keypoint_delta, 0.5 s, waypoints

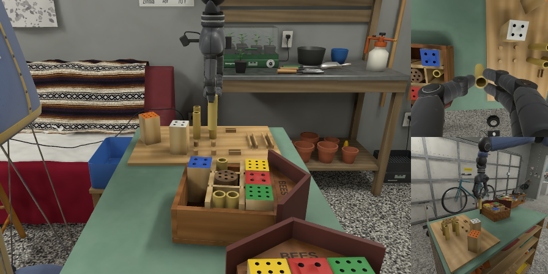R 17 241 901, -1 100 2, 10 -2 99, 14, tips 0 -19 175, 15 15 177, -15 20 178. Base. Camera 1319, 0 38 92, 100 0 0

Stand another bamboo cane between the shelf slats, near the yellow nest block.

R551516342502501514499501487t500514494i500491497m500485494 B500500500
